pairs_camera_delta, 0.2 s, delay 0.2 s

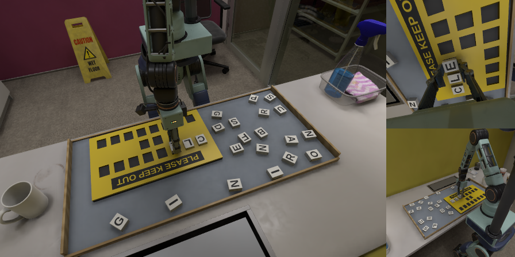R -66 50 748, 4 67 74, -34 -69 64, 41. Base. Camera 1400, -4 -67 -74

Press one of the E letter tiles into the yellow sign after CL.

position x=+1 y=+8 z=+9 grip=-11 | base forward=+0 left=+0 turn_left=+0.0
